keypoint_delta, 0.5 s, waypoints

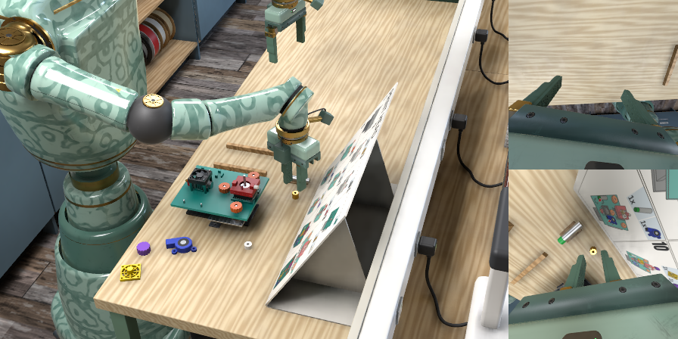R 24 1008 1251, 0 100 0, 71 0 -71, 29. L 26 904 1659, 1 100 0, -60 0 -80, 110. Base. Camera 1055, -4 61 79, 100 6 0

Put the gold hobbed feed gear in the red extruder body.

R501511500498500500498501500 L500500500 B500500500
